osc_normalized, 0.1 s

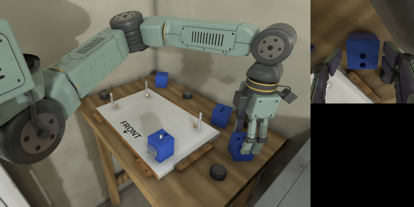R 530 -379 64, 0 -1 -100, -90 -43 1, 69. Base. Camera 101 -323 410, 76 36 -54, 42 -91 -2

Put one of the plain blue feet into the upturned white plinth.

[0.001, -0.001, -0.037, 0.000, 0.000, 0.000, -0.14, 0.000, 0.000, 0.000]
